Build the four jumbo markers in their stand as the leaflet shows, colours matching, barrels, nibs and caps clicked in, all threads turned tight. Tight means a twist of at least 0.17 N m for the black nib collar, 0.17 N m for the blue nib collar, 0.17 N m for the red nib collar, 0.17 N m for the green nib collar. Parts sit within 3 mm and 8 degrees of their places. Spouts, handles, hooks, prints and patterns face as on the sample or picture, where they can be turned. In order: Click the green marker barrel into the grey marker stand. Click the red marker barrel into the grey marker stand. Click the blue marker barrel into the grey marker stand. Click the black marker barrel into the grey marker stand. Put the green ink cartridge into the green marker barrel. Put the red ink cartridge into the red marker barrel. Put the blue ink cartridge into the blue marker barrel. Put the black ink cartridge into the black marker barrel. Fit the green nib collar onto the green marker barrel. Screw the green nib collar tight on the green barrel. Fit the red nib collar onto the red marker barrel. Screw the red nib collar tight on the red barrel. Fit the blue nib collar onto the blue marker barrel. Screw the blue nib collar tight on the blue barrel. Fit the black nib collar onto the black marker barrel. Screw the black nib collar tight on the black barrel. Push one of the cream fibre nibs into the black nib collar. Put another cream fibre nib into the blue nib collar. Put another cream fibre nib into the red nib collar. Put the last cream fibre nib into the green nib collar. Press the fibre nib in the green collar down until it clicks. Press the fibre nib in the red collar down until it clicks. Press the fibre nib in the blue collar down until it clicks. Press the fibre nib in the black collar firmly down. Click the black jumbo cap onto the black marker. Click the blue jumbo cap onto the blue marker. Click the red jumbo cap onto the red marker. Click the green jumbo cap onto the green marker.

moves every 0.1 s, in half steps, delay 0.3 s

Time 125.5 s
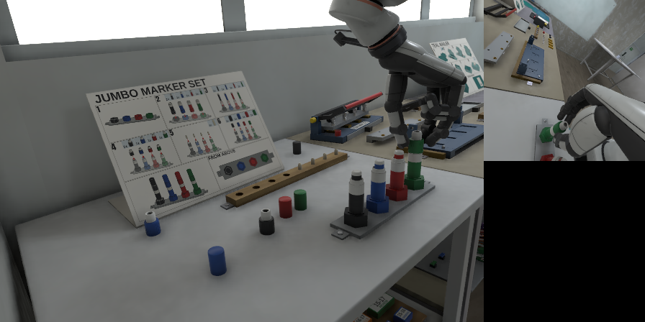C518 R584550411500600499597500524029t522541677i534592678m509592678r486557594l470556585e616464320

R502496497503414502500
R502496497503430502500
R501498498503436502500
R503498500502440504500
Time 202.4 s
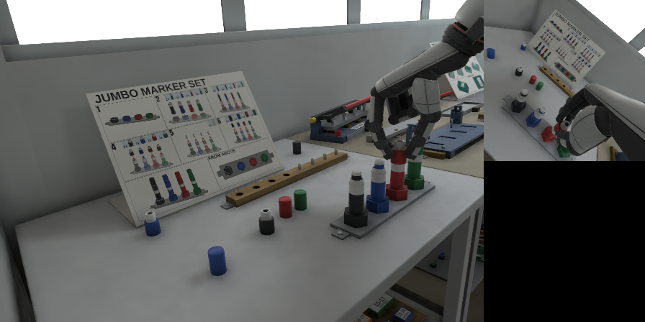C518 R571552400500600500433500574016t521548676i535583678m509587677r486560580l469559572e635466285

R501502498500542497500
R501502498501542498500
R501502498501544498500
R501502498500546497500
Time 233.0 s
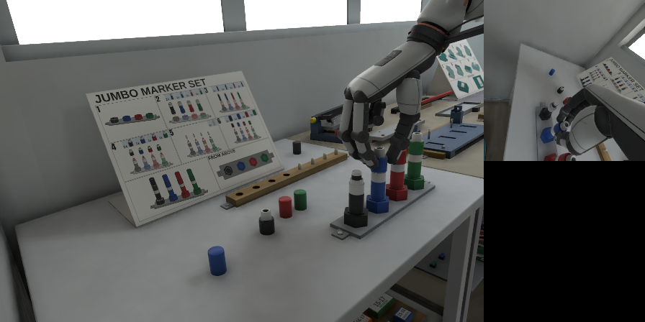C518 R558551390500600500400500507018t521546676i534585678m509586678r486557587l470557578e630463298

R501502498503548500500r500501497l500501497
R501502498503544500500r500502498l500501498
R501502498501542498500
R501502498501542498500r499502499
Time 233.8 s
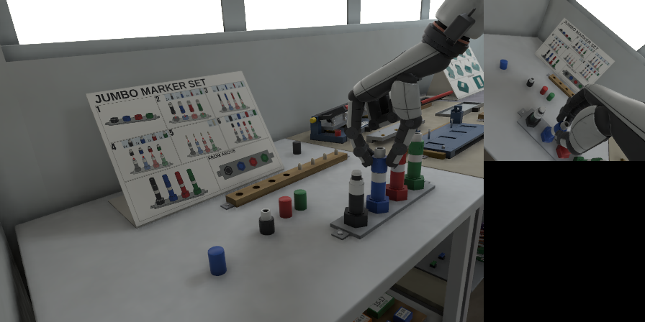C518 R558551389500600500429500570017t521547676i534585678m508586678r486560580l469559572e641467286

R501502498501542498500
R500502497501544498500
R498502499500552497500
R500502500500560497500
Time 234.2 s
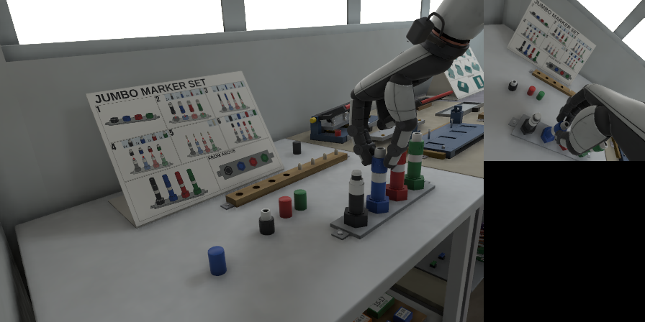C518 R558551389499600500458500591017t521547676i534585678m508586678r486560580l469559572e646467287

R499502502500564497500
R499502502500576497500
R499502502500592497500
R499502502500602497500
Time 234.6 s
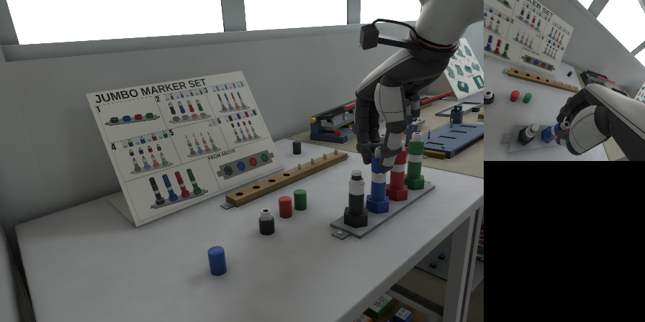C518 R558551389499600501498499600017t521547676i534585678m508586678r486560580l469559572e643465295

R499502502497606498500
R499502502497606498500
R499502502497608498500
R499502502497610498500
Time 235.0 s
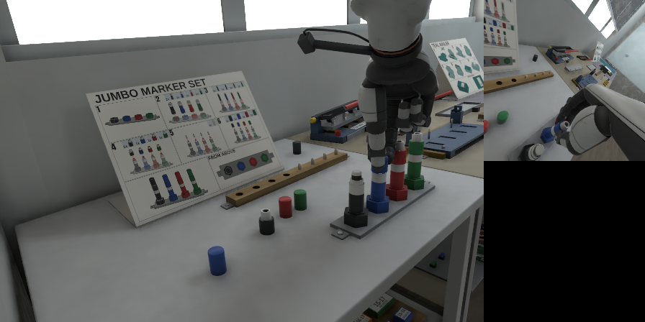C518 R557551390499600502556499583017t521547676i534585678m508586678r486560580l469559572e629463306

R502502501496608499500
R502502501497610500500
R502502501497610500500
R502502501497610500500
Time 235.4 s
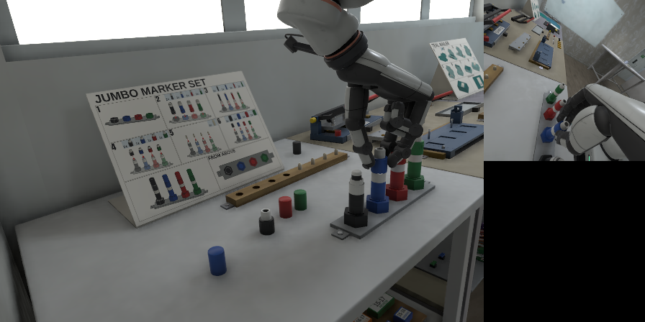C518 R557551390500600501600500506017t521547676i534585678m508586678r486560580l469559572e605467324

R502502501497610500500
R503502500499604502500
R504502501498594503500
R504502501499588504500
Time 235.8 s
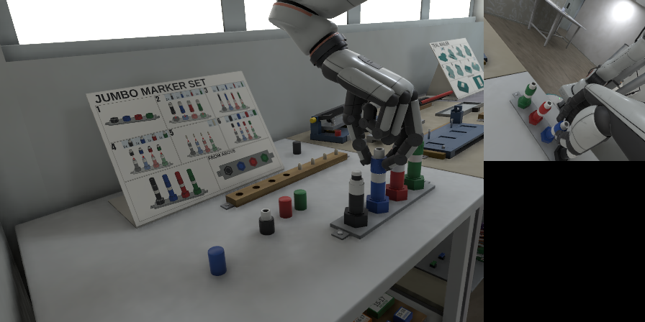C518 R557551390501600501571500430017t521547676i534585678m508586678r486560580l469559572e600472337

R503500500499576504500
R503500500500556503500
R503500500500530503500
hold
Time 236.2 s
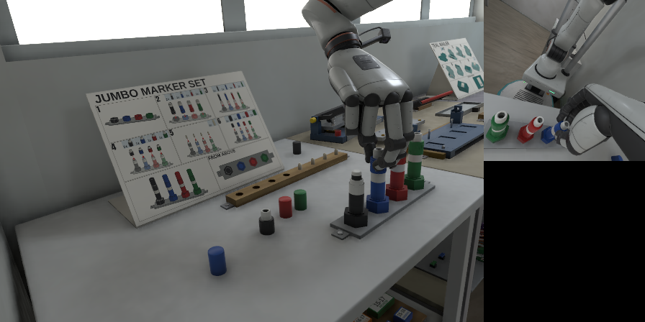C518 R558551390501600501509501400017t521547676i534585678m508586678r486560580l469559572e606470338

hold
Rt501517494m500491496r500501499
Rt501508498i499496499m500496499
Rt500499500i500501500m500501500r500499500
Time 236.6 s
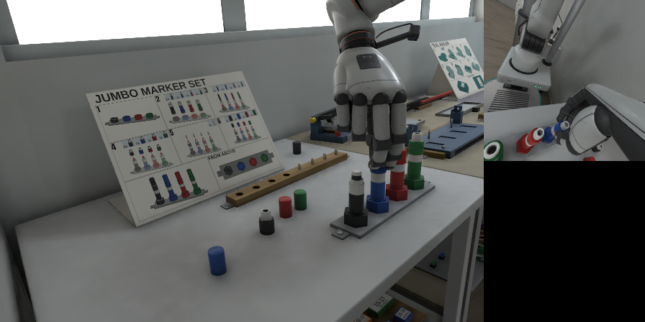C518 R558551390501600500489501401017t521547676i534585678m508586678r486560580l469559572e609470337

Rt500499500r500499500
Rt500499500i500502500m500502500
Rt500498500i500502500m500502500
Rt500496500i500504500m500504500
R501500498i500504500m500504500
Ri500502500r500499502l500499502
Rt501500500r500498506l501498505
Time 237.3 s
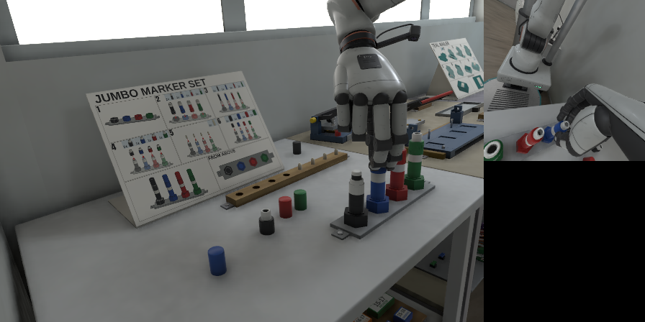C518 R558551390500600501490501401023t521544676i534588678m508589678r486560580l469559572e609470337

Rr500499505l500498504
R501496498500488500500m500499500r500499509l501498507
R501496498500472500500
R500494500500450500500r500499506l501499506
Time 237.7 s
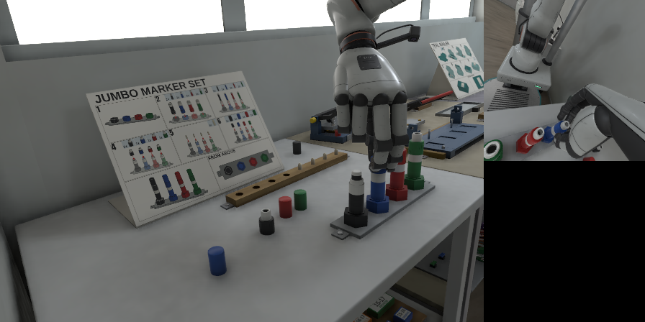C518 R558552390500600501490501401029t521541676i534591678m508592678r486558585l469557577e609470337

R500494500500428500500r500500503l501500503
R500494497498416499500
R498496496500408497500r500500501l500500501
R498498496500402497500
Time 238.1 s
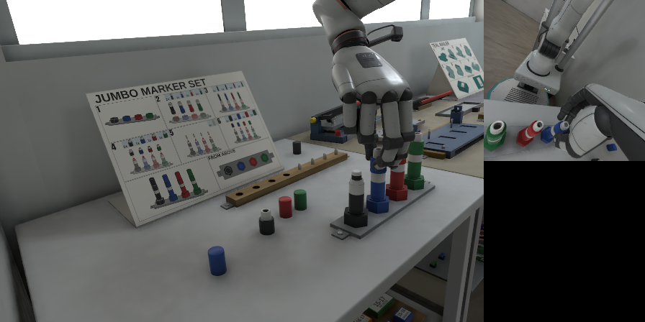C518 R558550391499600501526501404028t521542676i534591678m508591678r486557593l470555584e604471338

R500500497500396497500
R501500496501394498500
R501498496501392498500
R502496497501392498500
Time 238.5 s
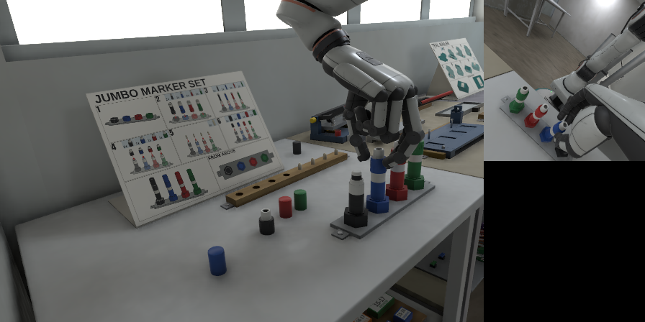C518 R557550390499600500585501447028t521542676i534591678m508591678r486557594l469555585e600470333

R502498497501392498500
R502498497503394500500
R502496497502392501500
R504496498502392501500
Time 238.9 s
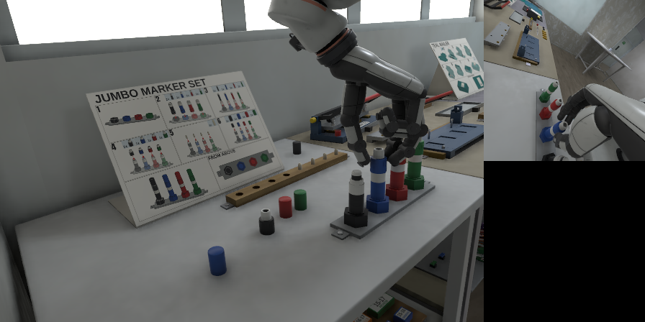C518 R557550390500600499597500526028t521542676i534591678m508591678r486557594l469555585e610465319

R505498496502394501500
R504498495500398503500
R504498498502410504500
R504498498502418504500
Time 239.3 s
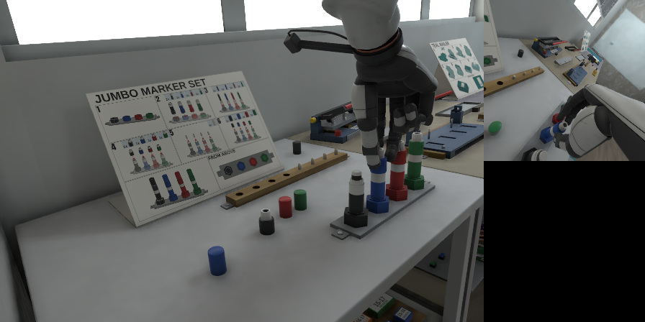C518 R557550390501600499546500589028t521542676i534591678m508591678r486557594l469555585e631463305

R504498498500426503500
R503498500502440504500
R502498501502450504500
R502498501500456503500
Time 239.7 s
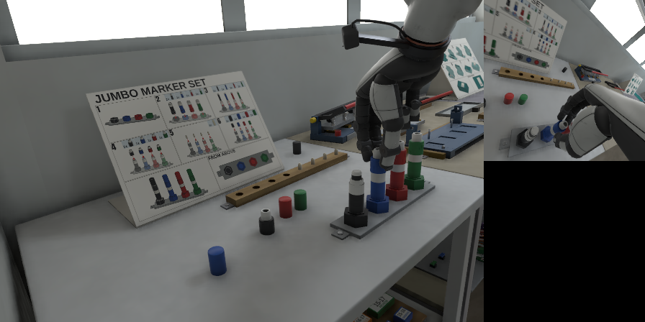C518 R558550389502600499484501599028t521542676i534591678m508591678r486557594l469555585e644466292

R504498501500458503500
R504500501500458503500
R502498501500458503500
R502498501500458503500
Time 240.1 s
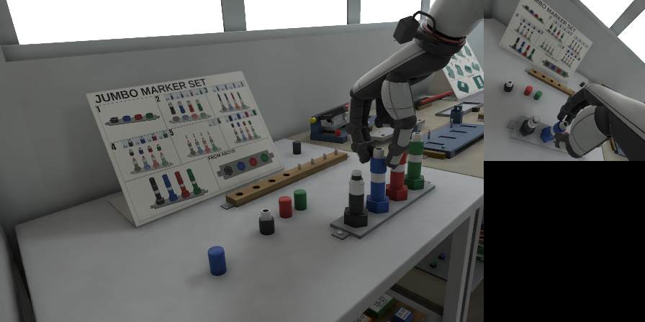C518 R558550389502600500454501589028t521542676i534591678m508591678r486557594l469555585e645467288

R502498501500458503500
R502500501499458502500
R500500503499458502500
R500500503498454503500
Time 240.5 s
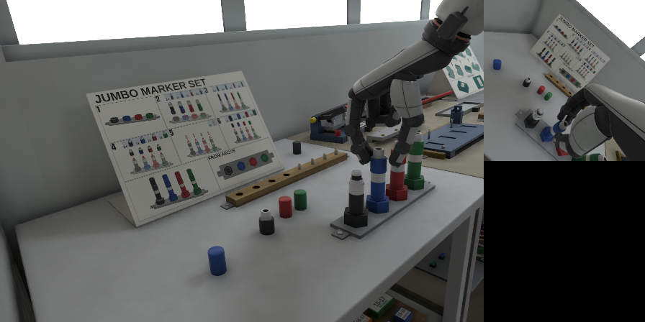C518 R558550389501600501425500566028t521542676i534591678m508591678r486557594l469555585e641467285

R502502501496450502500
R500502503499448502500
R500502503499446502500
R502504501497444500500
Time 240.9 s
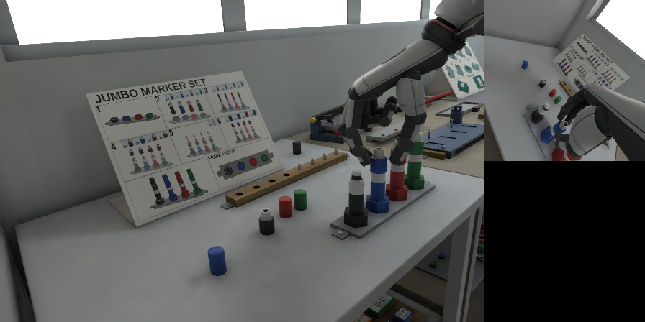C518 R558550389501600501407500536028t521542676i534591678m508591678r486557594l469555585e634465291

R502506501497446500500
R502504501497466500500
hold
hold
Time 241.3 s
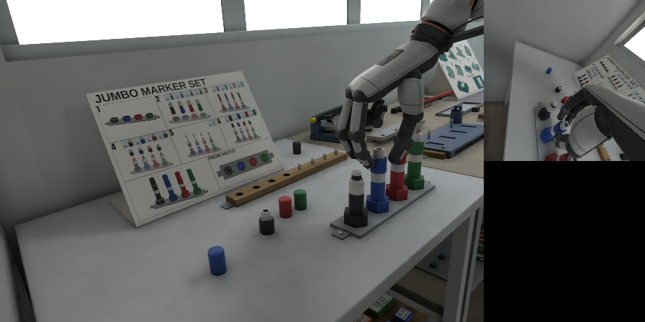C518 R558551390500600502400500499028t521542676i534591678m508591678r486557594l469555585e629463300

hold
Rt500502500i500497500m501497500
Rt500505500i500495500m501494500
Ri500495500m500494500
Rt500504500i500495500m500499499
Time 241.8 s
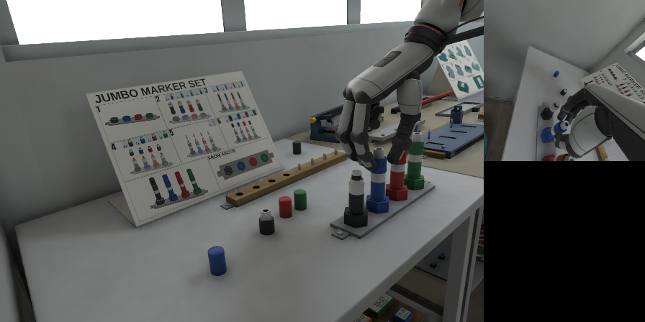C518 R558551390500600501401500489028t521542676i534591678m508591678r486557594l469555585e627463305

Rt500499500i500497500
Rt500507498i499497499m500494498r500500499l501500499
Rt501513496i498495497m499491497r500500496l501501496
Rt501514496i499494497m499491497
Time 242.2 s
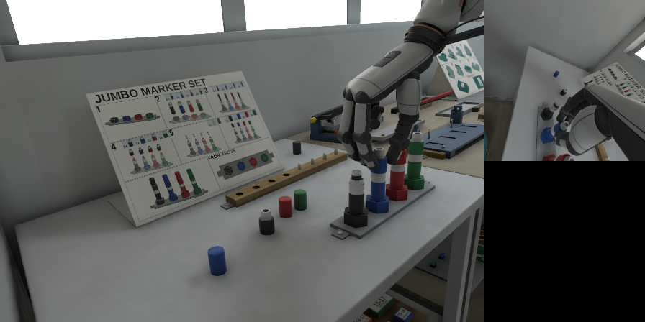C518 R558551390500600500401500490021t521545677i534586679m509588678r486557594l469555585e627463305

R503498500500502500500i499494498r500500496l501501496
R503498500500516500500r500500496l501501497
R503500500500532500500r500500496l501501497
R501500498500544500500t501514496i499493498r500501496l500501497
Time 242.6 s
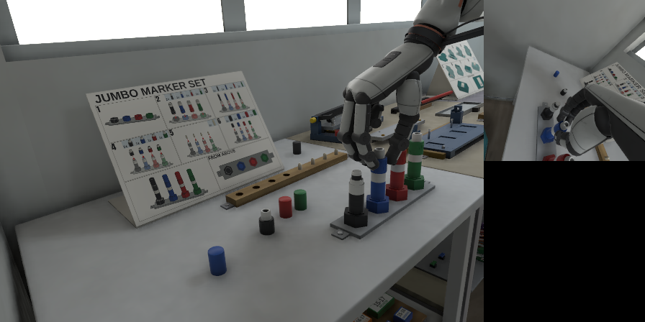C518 R558551390500600500400500490018t521547676i534585677m509586678r486557589l470556580e627463305

R501500498501552498500t501516496i499492498m500491497r500501496l500500497
R501500498503556500500t502518495m500490497r500501496l500501497
R502500497503556500500i498491497m500490496r499501496l500501497
R502502497503550500500t502519494
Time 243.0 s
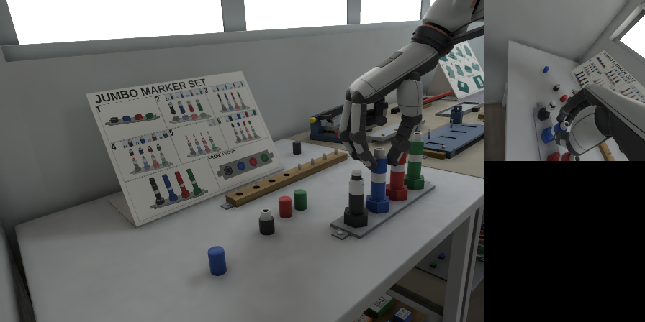C518 R558551390501600499402501521017t521547676i534585678m509586678r486558584l470558576e631464296

R501502498503544500500r499502498l500501498
R501502498500542500500
R501502498500544500500
R501502498501544498500t501519494r500502499
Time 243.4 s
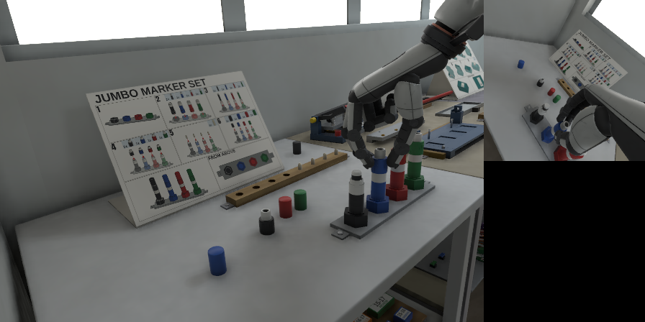C518 R558551390500600500417500556017t522547676i534585678m509586678r486559580l469559573e638466287

R500502497501542498500
R500502497501540498500
R501502498501540498500
R501502498501542498500
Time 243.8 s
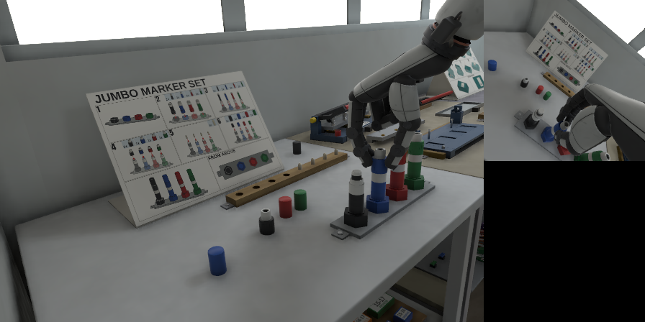C518 R558551389500600500437500578017t522547676i534585678m509586678r486561579l469560572e642467285

R501502498501542498500
R500502500500550497500
R500502500498558499500
R500502500501562498500
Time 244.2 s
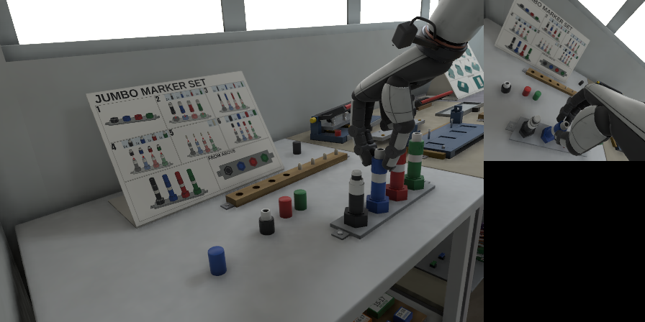C518 R558551389499600501468499595017t522547676i534585678m509586678r486561579l469560572e646467288

R500502500500574497500
R499502502498588499500
R497502500498600499500
R497502500498606496500
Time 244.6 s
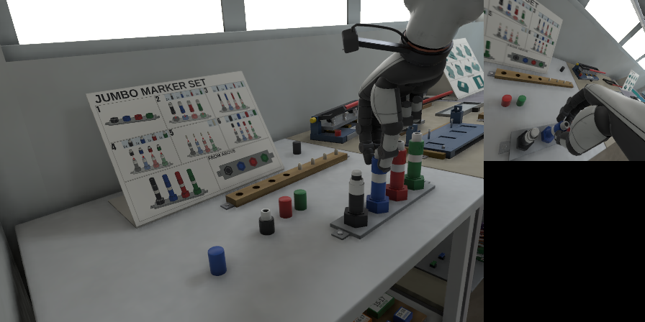C518 R558551389499600501517499599017t522547676i534585678m509586678r486561579l469560572e640464298

R499502502498608496500
R499502502497610498500
R499502502497608498500
R500502503497608498500
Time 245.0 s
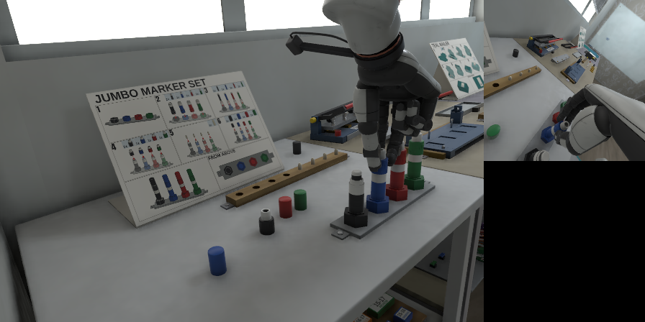C518 R557551390499600501582500557017t522547676i534585678m509586678r486561579l469560572e619463312

R500502503497610500500
R500502503497610500500
R502502501497608500500
R503502502499606502500
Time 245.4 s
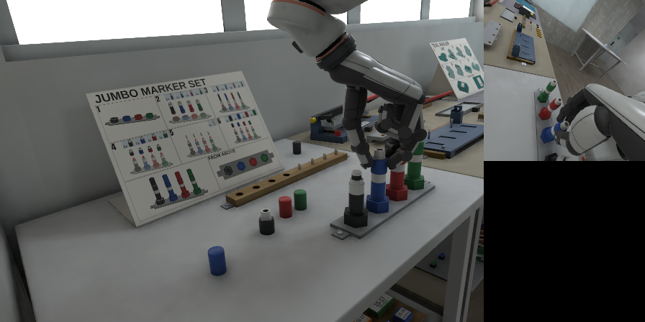C518 R557551390500600501598500479017t522547676i534585678m509586678r486561579l469560572e602468327

R504502501499604502500
R504502501499600502500
R504500501499590502500
R504500501498578503500
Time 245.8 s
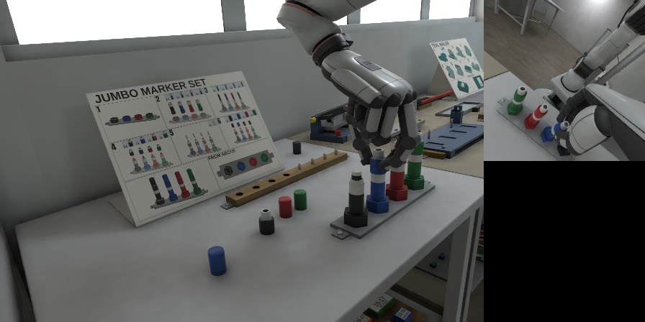C518 R557552390501600501552501414017t521547676i534585678m509586678r486561579l469560572e601472338

R503500500499562504500
R503500500500536503500
R503500500500512503500
hold
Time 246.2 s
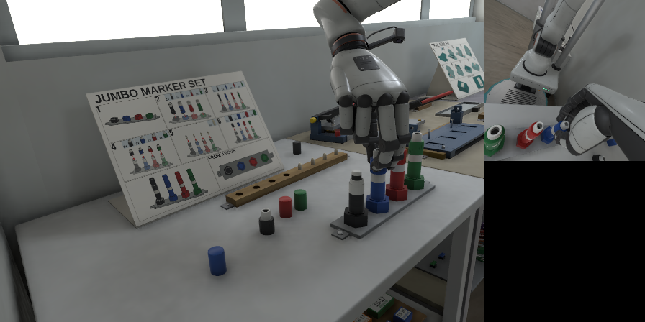C518 R558552390501600500495500400017t522547676i534585678m509586678r486561579l469560572e607470338

hold
Rt500509498i499496499m500495499
Rt501500500i500499500m500499500
Rt500499500i500501500m500501500
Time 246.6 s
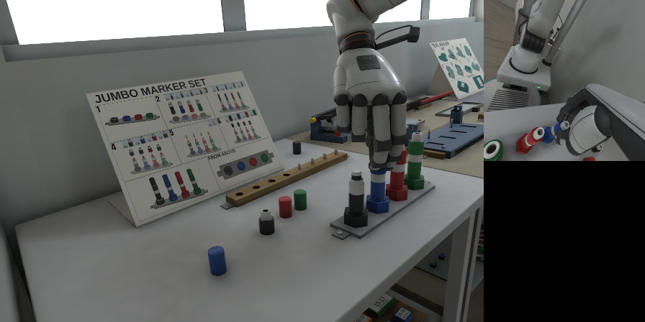C518 R558552390500600500490500401018t521546676i534585678m509586678r486561579l469560572e608470337

Rt500499500i500502500m500502500
Rt500499500i500502500m500502500
Rt500498500i500503500m500503500
Rt500497500i500503500m500503500
Rm500503500r500499501l500499501
Rr500498506l501498505
Ri500501500r500498505l500498504
R501498498500492500500r500498509l501498507
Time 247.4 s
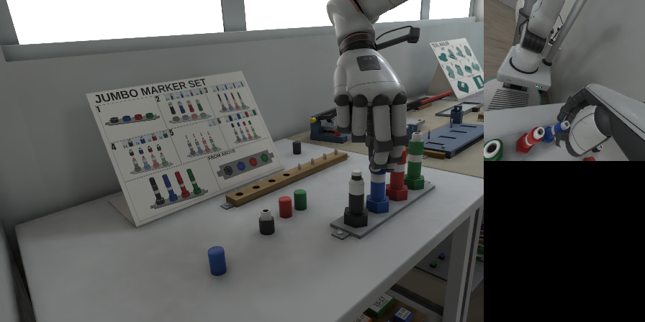C518 R558552390500600500490500401026t522542677i534590678m509591678r486561579l469559572e608470337

R501496498500476500500r500500506
R501494498500452500500r500501505l500500504
R500494497500428500500r500500503l500500502
R498494499501414498500r500498503l500500502
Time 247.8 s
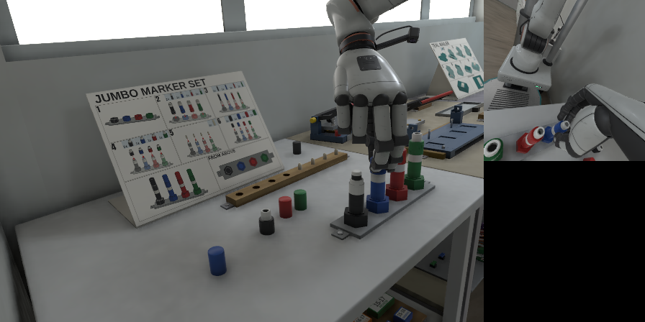C518 R558552390500600500495500400028t522542677i534591678m509592678r486558588l469556579e607470338

R498496499501406498500r500499502l501500502
R498498496500402497500r500499502l501500502
R499498494500396497500r500500501
R501498496501390498500l500499501
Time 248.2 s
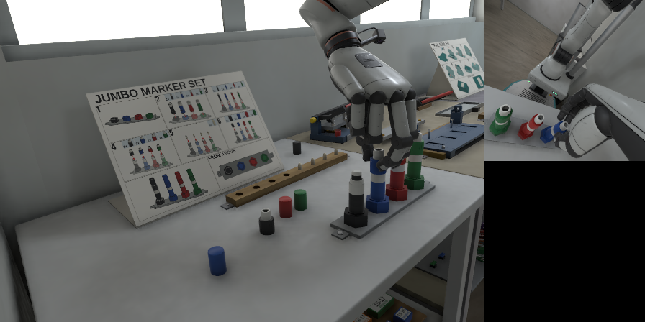C518 R557550391499600501549501413028t522542677i534591678m509592678r486557593l469556583e601471337

R502498497501388498500
R502498497501388498500
R502498497501390498500
R502496497503390500500l501500500
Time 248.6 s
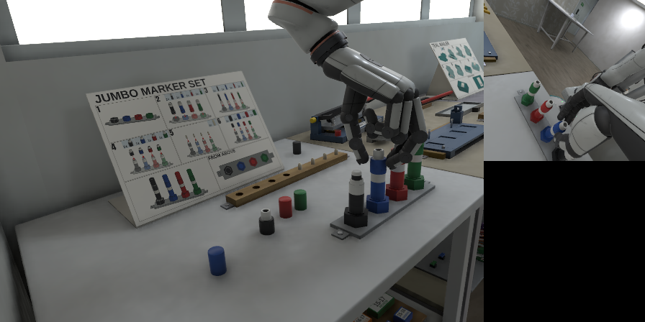C518 R557550390499600500597501475028t522542677i534591678m509592678r486557594l469556584e603468326

R504496495502388501500
R504498495502388501500
R502498497502392501500
R504498498502396501500
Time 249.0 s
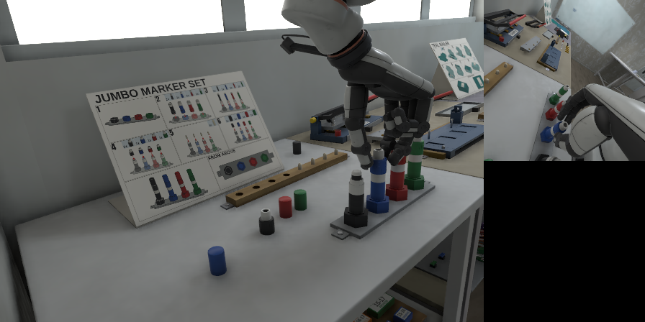C518 R557550390500600499583500556028t522542677i534591678m509592678r486557594l470555585e620463311

R504496498502410504500
R504496498502426504500
R504498498502436504500
R503500500500440503500
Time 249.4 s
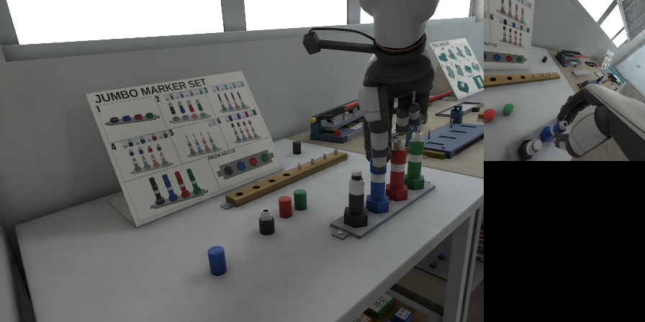C518 R557551389502600499516501599028t522542677i534591678m509592678r486557594l470555585e640465297

R503498500500448503500
R502498501502456504500
R504498501502458504500
R504498501500458503500
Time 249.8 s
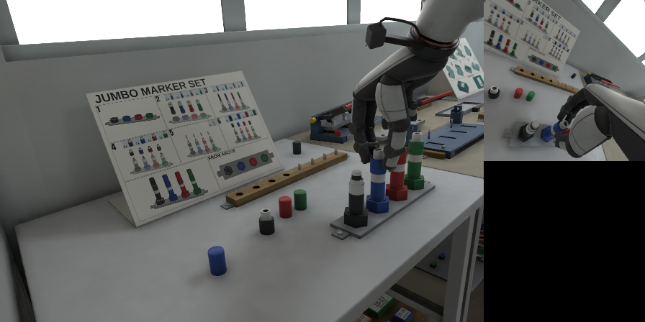C518 R558550389502600499468501595028t522542677i534591678m509592678r486557594l470555585e645467289

R502498501500458503500
R500498503499458502500
R502498501499458502500
R502500501499460502500
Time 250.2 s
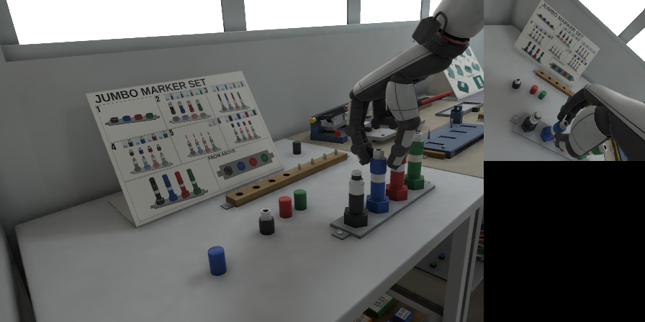C518 R558550389501600501439500579028t522542677i534591678m509592678r486557594l470555585e643467285

R502500501499458502500
R500498503499458502500
R500498503498454503500
R502502501498448503500
